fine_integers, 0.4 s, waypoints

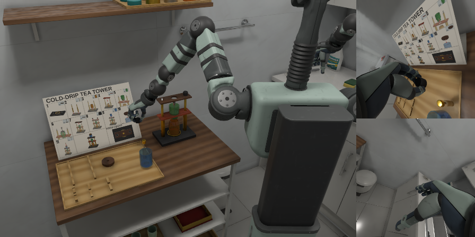R 419 -238 427, 0 0 -100, 100 0 0, 81, tips 13 -10 103, 18 89 104, 3 90 105, -11 90 102. L 329 552 206, 1 2 -100, -16 -99 -2, 16, tips 12 -26 104, 21 -55 105, 5 -53 105, -9 -36 46. Base. Camera -768 360 879, 85 1 -52, 1 -100 0
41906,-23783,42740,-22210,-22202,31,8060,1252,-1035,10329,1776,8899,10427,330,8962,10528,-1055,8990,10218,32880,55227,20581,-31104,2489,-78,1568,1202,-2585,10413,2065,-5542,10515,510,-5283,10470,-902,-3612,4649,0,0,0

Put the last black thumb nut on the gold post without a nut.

41840,-23798,42761,-22208,-22210,6,8060,1251,-1032,10330,1776,8896,10428,329,8961,10529,-1056,8988,10219,40476,49287,25742,-30668,-5534,-124,114,1447,-4310,9818,1881,-4470,10205,479,-4622,10198,-905,-3615,4641,0,-7,0
